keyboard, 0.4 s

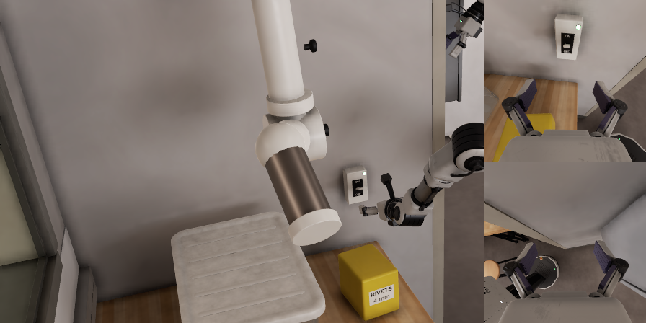R 598 681 2014, -64 76 -8, -4 7 100, 96. L 278 1004 1630, -24 37 90, 97 0 26, 96. Camera 2202, -6 44 90, 99 14 0

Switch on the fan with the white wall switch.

esc
